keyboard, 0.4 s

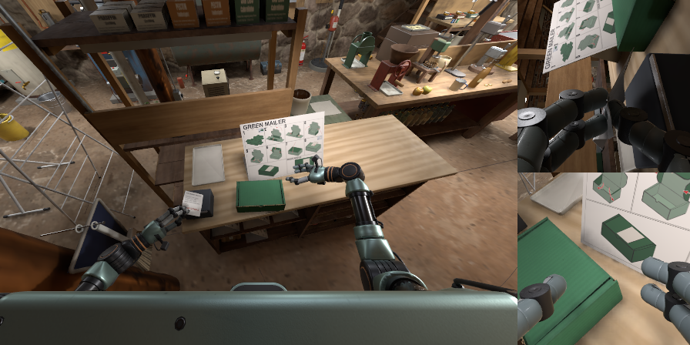R 152 611 450, -74 54 40, 57 18 80, 58, tips 0 -38 145, 12 37 146, -12 37 147. L -287 624 280, 66 14 74, -9 99 -11, 0, tips 0 9 146, 12 -4 145, -12 -3 145. Base. Head 0 53. Camera 1619, 0 80 60, 100 0 0

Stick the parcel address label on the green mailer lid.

R> w1 L> r1 w1 thumb 0 2 1 index 0 -2 0 middle 0 -3 0
